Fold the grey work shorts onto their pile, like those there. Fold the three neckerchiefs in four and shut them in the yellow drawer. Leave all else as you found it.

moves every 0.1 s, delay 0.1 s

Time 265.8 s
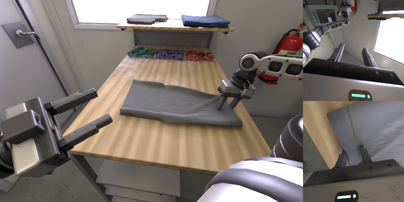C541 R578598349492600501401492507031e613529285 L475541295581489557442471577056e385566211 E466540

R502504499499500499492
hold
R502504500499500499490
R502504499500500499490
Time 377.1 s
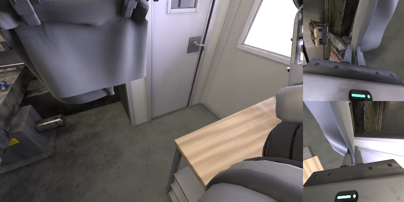C541 R483509338460571558461429559009e571495318 L447508314461571559540571442011e417475231 E466540

B521500500
B532500500
B542500501
L499500501 B551500501
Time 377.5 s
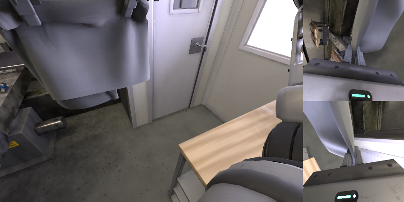C541 R483508338460571559461429559009e573495316 L447508314461570559539571442011e418475230 E466540

B558500501
B563500500
B566500500
B568500500
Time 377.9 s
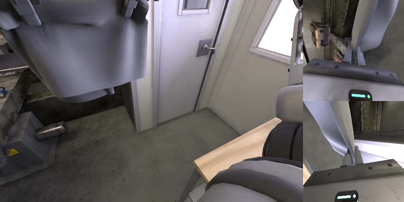C541 R483508338460571558461429559009e573495315 L447508314461571559540571442011e419475228 E466540

R500500500 B568500501
B566500501
B562500500
B556500500
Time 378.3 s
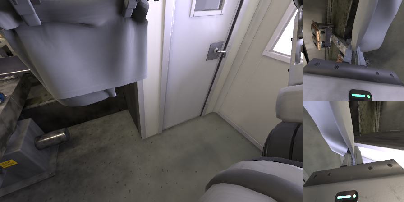C541 R483509338460571558461429559009e573495315 L447508314461571559540571441011e419475228 E466540

B549500500
B541500500
B531500500
B520500501
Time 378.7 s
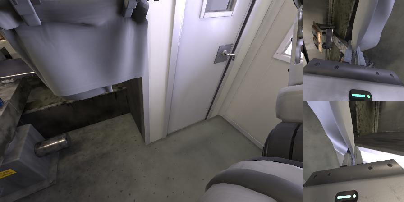C541 R483509338460571558461430559009e573495316 L447509314461571559540571441011e418475230 E466540

B509500500
B503500498
B504500492
B509500486
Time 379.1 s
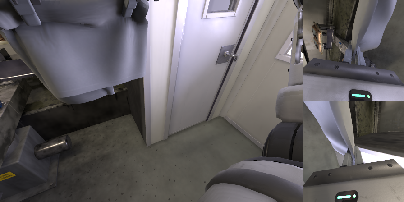C541 R483509338460571559461429559009e571495318 L447508314461571559539571442011e417475231 E466540

B514500479
R500501502 B518500473
B522499466
B525499460
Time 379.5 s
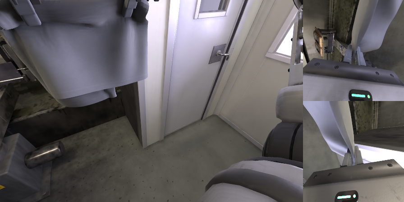C541 R483509338460571559461429559009e571495318 L447508314461571559540571442011e417475230 E466540

R501500501 L501500501 B528499455
B532499450
B536498444
B539498439
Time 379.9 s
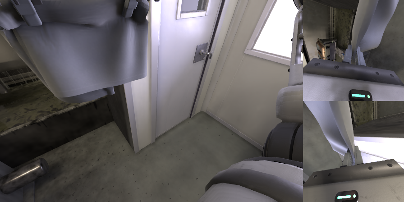C541 R483509338460571559461429559009e571495318 L447508314461571559540571442011e418475228 E466540

R501500501 B541497434
B543497430
B545497427
B548497424
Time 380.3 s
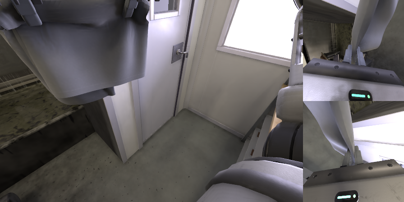C541 R483509338460571558461429559009e570495318 L447508314461571559540571442011e418475227 E466540

L500500501 B550496421
R501500501500501500500 B552496418
B552496416
L501499500500501501500 B553496414
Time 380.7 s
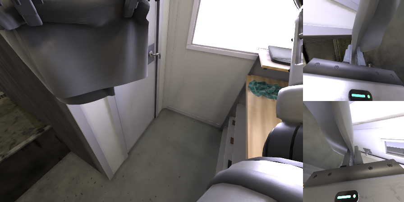C541 R484509338461571559461429559009e570495317 L448508314461571559540571442011e419475227 E466540

B554496414
B554496414
B554495414
L501500499500500500500 B554495414
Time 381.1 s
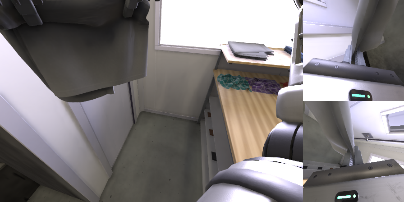C541 R484509338461571559461429559009e570495317 L448508314461570559539571441011e419475227 E466540

B553496415
B552496416
B551496418
L500499500 B550496421
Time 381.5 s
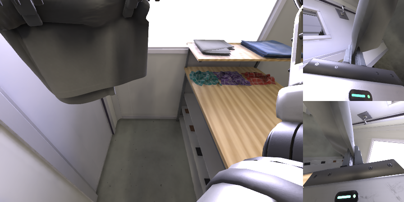C541 R484509338461571559461429559009e570495317 L448508314461571559539571441011e419475227 E466540

B547497424
B545497428
B543498432
B540498436
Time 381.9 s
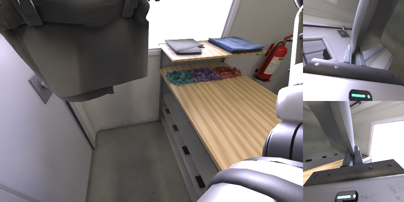C541 R484509338461571559461429559009e571495317 L447508314461571559539571441011e418475228 E466540

R500500500 B537498440
B534498445
B531498451
B528499457
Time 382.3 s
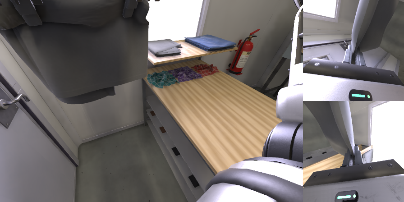C541 R483509338461571559461429559008e571495317 L447508314461571559539571441011e418475229 E466540

B524499462
R500499499 B520500468
R500499499 L500499498 B516500474
B512500481
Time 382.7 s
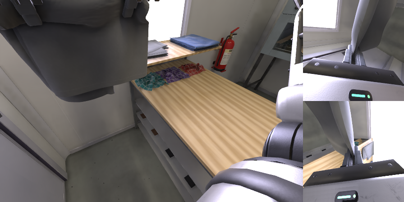C541 R483509338461571559461429559008e571495317 L447508314461571559539571441011e418475230 E466540

B508500487
R500500499500499500500 L499499499
B505500499
R500499499 B513500500
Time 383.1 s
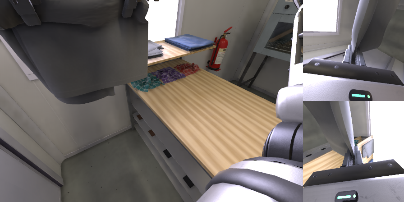C541 R483509338460571558460429559008e571495317 L447508314461571559539571441011e417475231 E466540

B526500500
B539500500
B550500500
L499501501 B557500500
